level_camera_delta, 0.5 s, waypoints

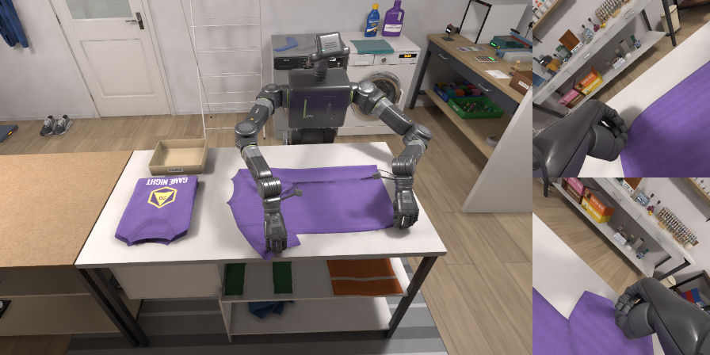R 24 912 677, 0 100 -1, 19 -1 -98, 0, tips 16 44 120, 21 58 123, 4 60 123, -12 59 121, -27 61 109. L 478 912 774, 0 100 -2, -1 2 100, 0, tips 16 -45 120, 21 -58 124, 4 -60 124, -13 -59 122, -28 -61 109. Base. Camera 925, -2 65 76, 100 3 0

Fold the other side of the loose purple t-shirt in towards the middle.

R499500504500500500499t501505499i500495499m500498500r500497500l500497500 L500500505500500500500t500495499i499505499m500503500r500502500l501502500
